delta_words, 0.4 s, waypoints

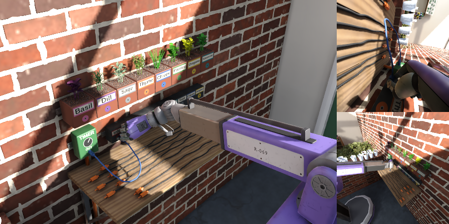R -183 788 1090, -71 54 46, -55 -1 -84, 0, tips 24 52 116, 14 72 123, 7 33 70, -8 29 64, -18 31 57. Base. Camera 878, 0 53 85, 100 0 0

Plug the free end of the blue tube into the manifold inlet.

R left 1 down 2 near 1 cw 1t500500500i500502500m500500499r500500499l501500501 B500500500
